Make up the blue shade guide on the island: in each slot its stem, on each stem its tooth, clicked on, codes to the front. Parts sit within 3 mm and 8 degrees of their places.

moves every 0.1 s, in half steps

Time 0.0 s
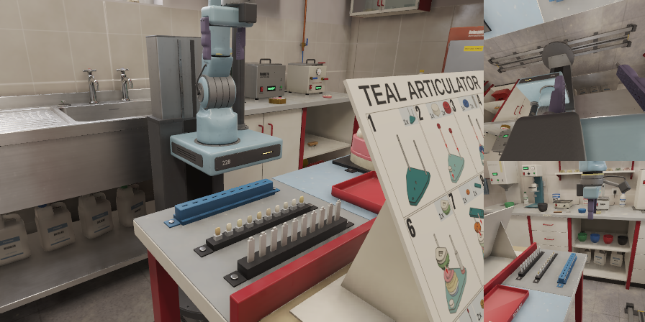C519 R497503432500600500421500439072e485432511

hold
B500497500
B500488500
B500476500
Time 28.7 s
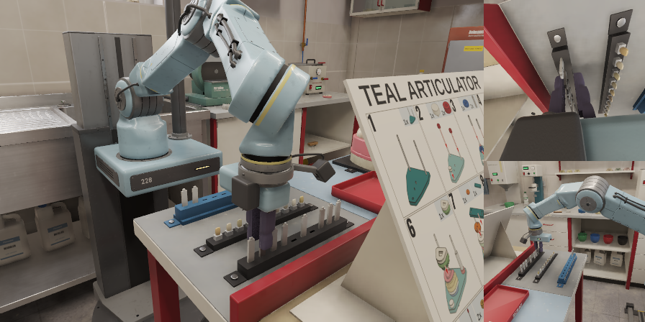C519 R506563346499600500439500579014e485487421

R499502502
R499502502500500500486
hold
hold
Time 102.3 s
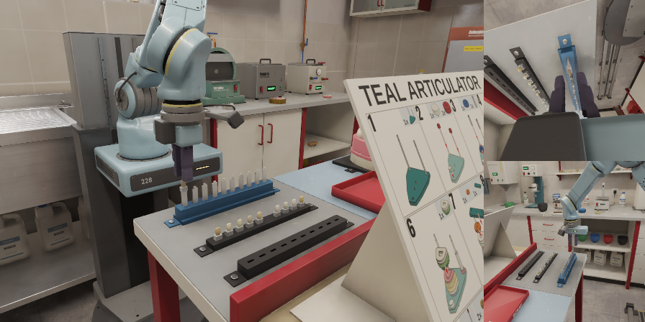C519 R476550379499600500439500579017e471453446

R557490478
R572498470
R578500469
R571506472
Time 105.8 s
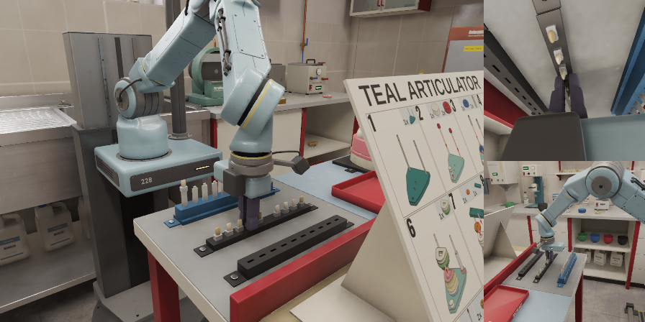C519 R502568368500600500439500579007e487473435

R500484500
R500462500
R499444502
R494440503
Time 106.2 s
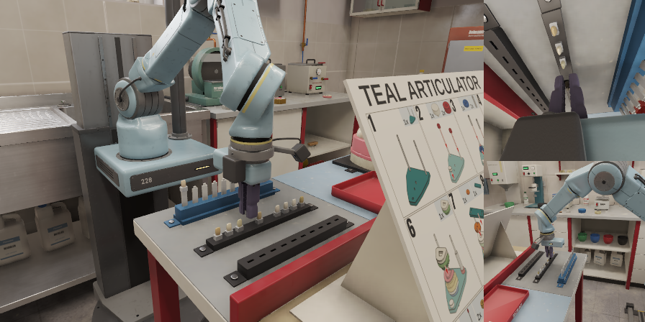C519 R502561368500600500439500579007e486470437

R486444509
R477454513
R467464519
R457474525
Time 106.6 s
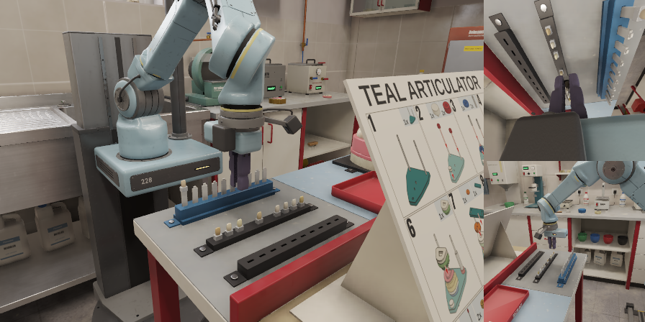C519 R497551371500600500439500579007e481462442

R447486531
R438494535
R436498536
R441502534
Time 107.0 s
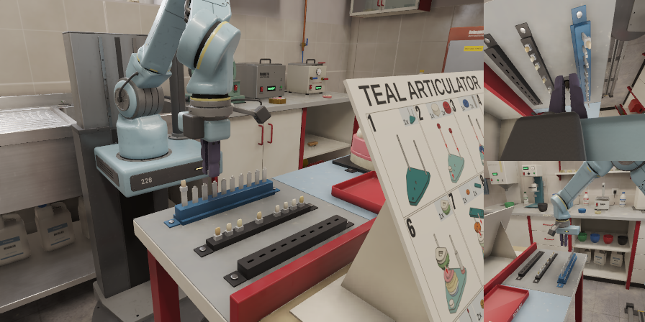C519 R486549378500600500439500579007e474454447

R457516525
R473526517e502500501
R487528507
R496526503
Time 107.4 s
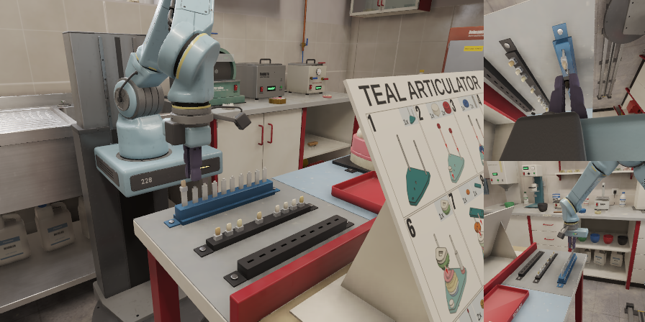C519 R478553382500600500439500579007e473453447

hold
hold
R500500500
hold
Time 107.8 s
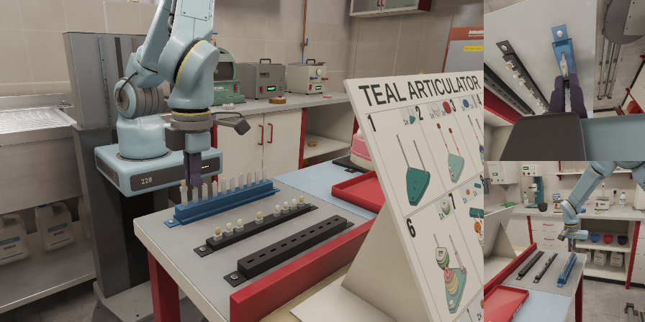C519 R478555382499600500439500579007e474454446

hold
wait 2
R500502500
R500504500
R500506500
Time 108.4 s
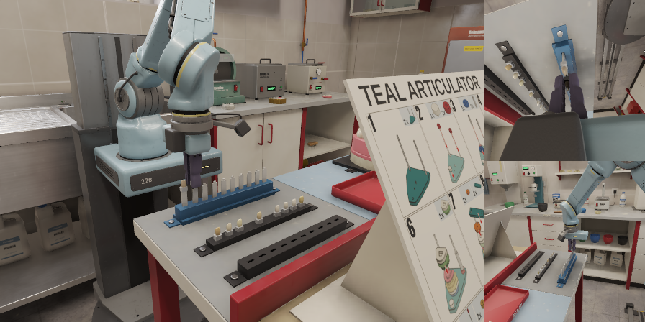C519 R478556382499600500439500579007e474454446

R500508500
R500510500
R500512500
R499512502
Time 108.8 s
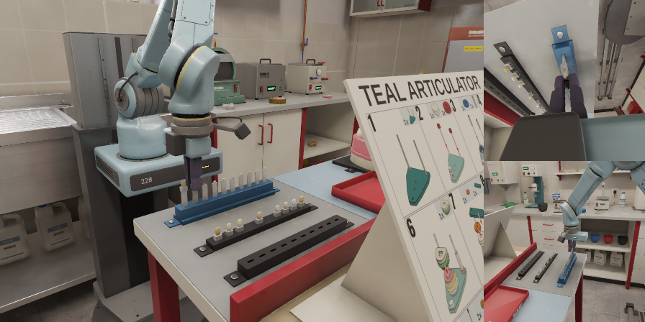C519 R478557382500600500439500579007e474454446

R499516502
hold
hold
R500508500
R500504500
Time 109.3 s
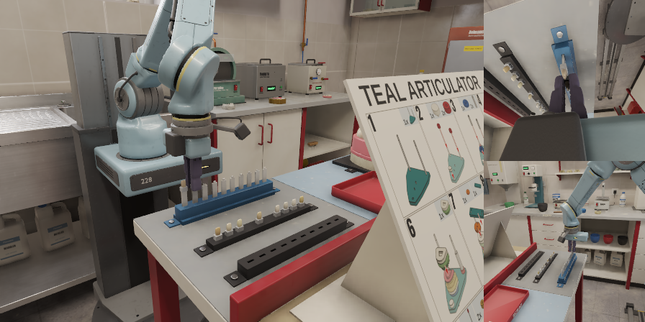C519 R478558382500600500439500579007e474455445

R500502500
hold
hold
R499502502500500500510
hold
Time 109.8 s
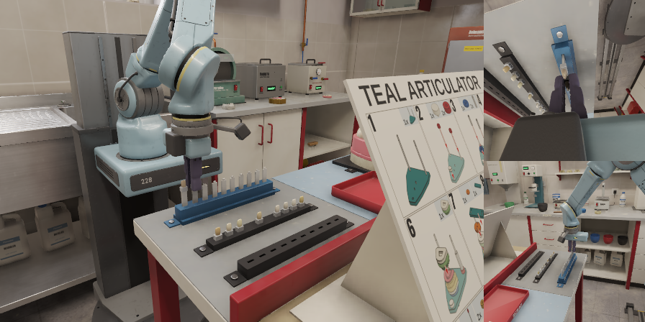C519 R478558383500600500439500579009e474454446

R500502500
hold
hold
hold
R501484498
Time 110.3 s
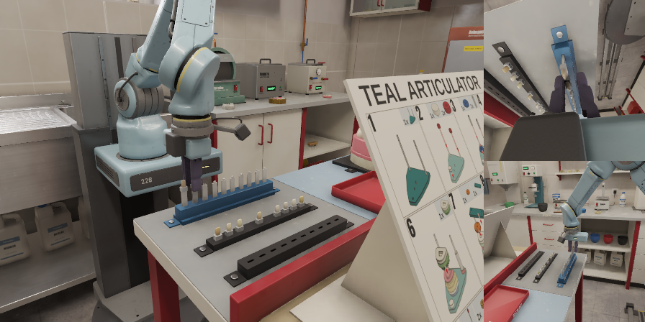C519 R478558383499600500439500579017e474455446

R504466497
R511458497
R526462498
R553478499
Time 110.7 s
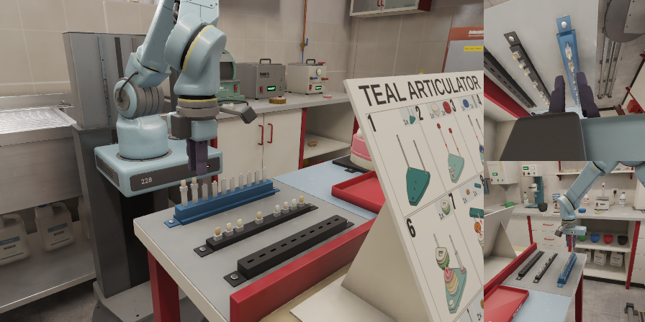C519 R482549382500600500439500579017e473452449

R581492497
R599502496
R608502496
R597502497500500500500
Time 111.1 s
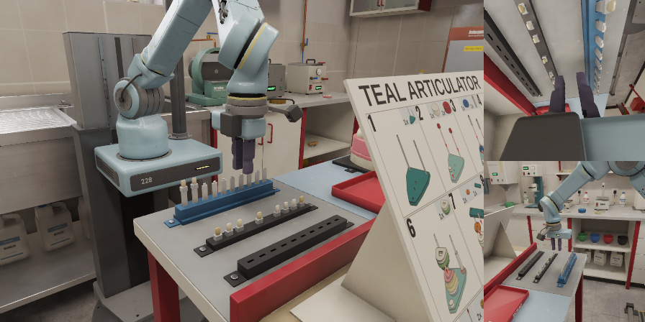C519 R504549381499600500439500579017e482458450

R587506498
R567516497
R554528497
R535544498
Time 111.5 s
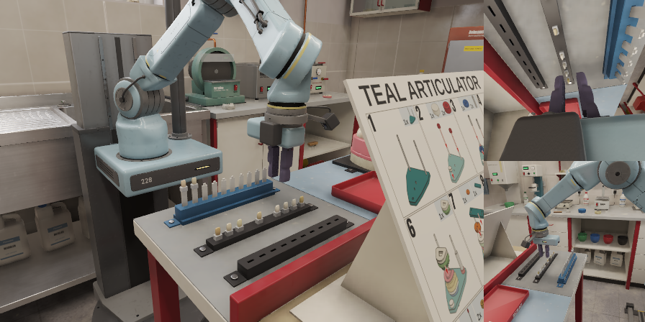C519 R518553380499600500439500579017e490465449

R523552499
R512546499
R503534499
R497516501
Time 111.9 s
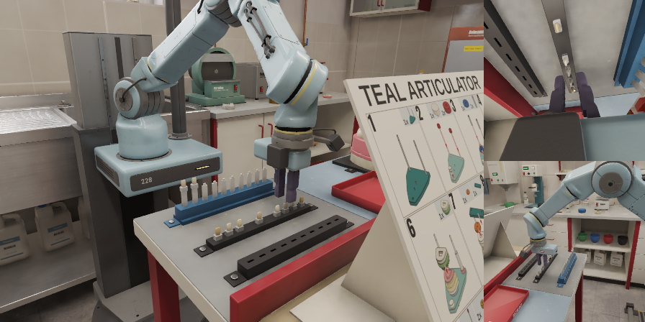C519 R520562380499600500439500579017e494471447

hold
R500500500
hold
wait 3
R500508500
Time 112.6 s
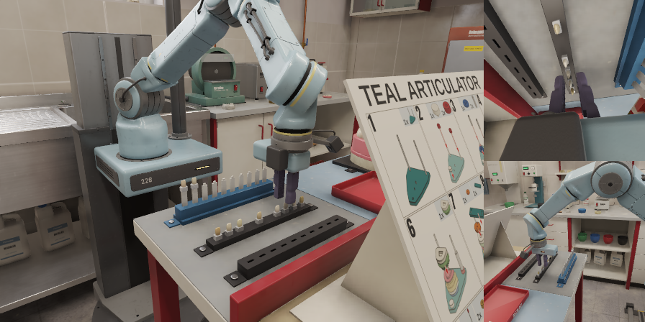C519 R520563380499600500439500579017e494471447

R500518500
R500524500
R497524501
R496518503
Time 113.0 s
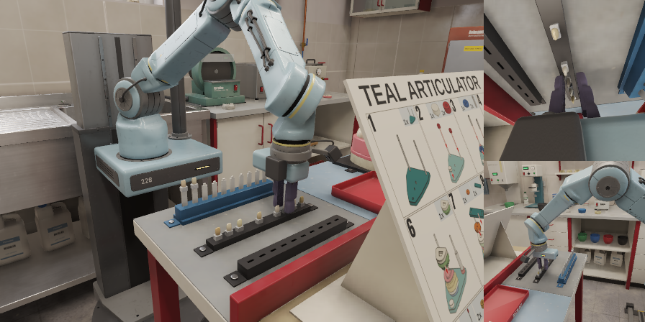C519 R519568381499600500439500579017e495473446

R498512504
hold
hold
R500502500500500500483
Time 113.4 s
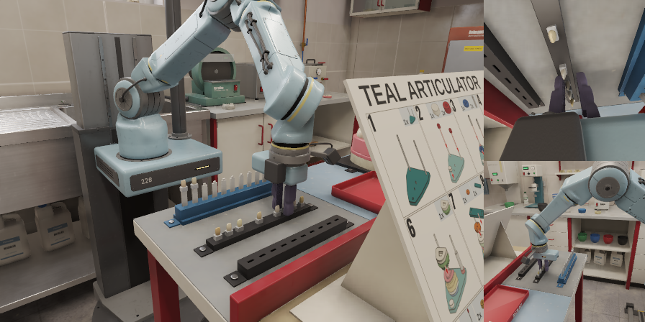C519 R519568381499600500439500579017e495473446

hold
hold
hold
hold
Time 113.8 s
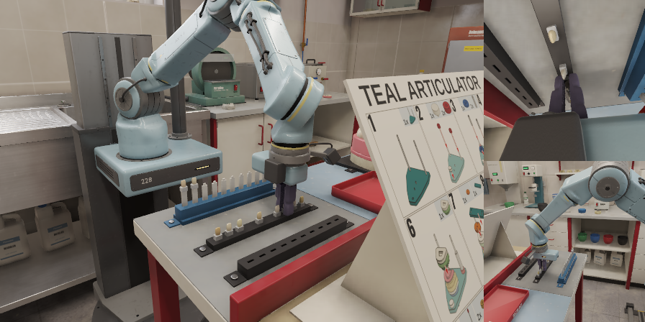C519 R519568381500600500439500579007e495473446

hold
R500480500
R500456500
R497440501
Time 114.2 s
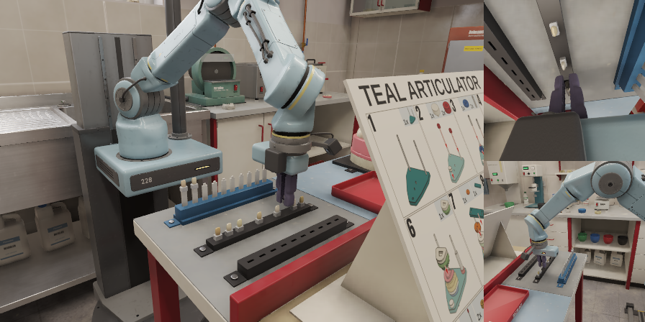C519 R519562381500600500439500579007e494471447

R490438502
R478442502
R466452505
R452470506
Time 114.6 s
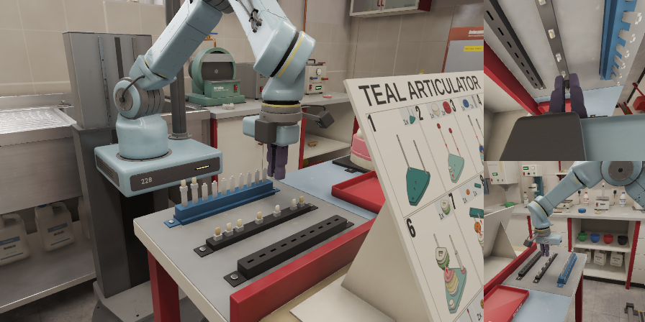C519 R513551382500600500439500579007e489464450

R438480506
R418488509
R406496511
R405500513
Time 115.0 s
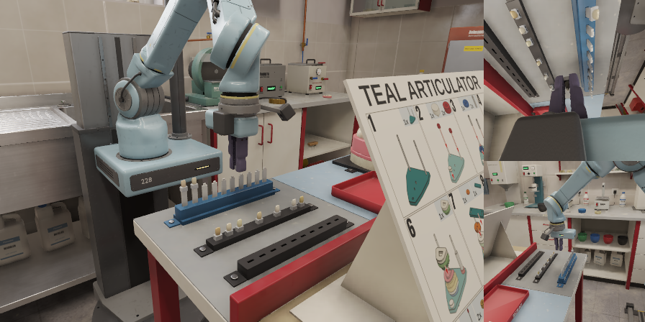C519 R495549384500600500439500579007e480455451

R413502510
R433512507
R457524504
R481530501
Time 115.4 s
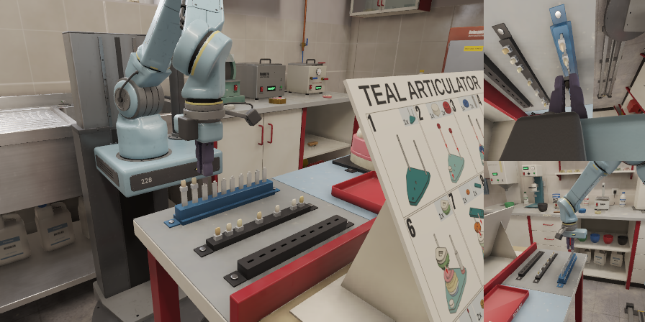C519 R483553386500600500439500579007e474452450

R493526501
R499516502
R502506501
hold
hold
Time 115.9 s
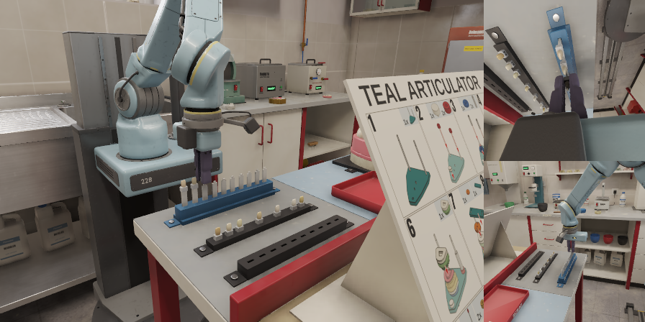C519 R482555386499600500439500579007e474453449

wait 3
R500502500
R499504502
R497506501
R500508500
